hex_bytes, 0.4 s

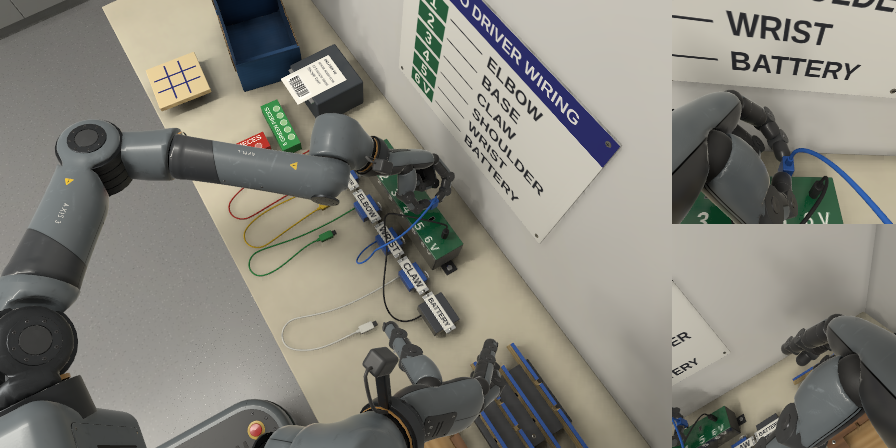R 83 624 110, 1 68 74, 95 23 -22, 96, tips 17 -13 122, 29 106 124, 6 107 125, -18 107 121. L 117 827 384, 39 74 -55, -72 -13 -68, 1, tips 16 -34 107, 25 -58 109, 6 -45 63, -14 -43 56. Camera 949, -6 92 39, 100 6 0

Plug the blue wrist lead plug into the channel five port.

80080080080080080000080080080080080080080080080080080080072E7C292E7E783F7B2FE77E287E8548007928548008008007FE7F07F2
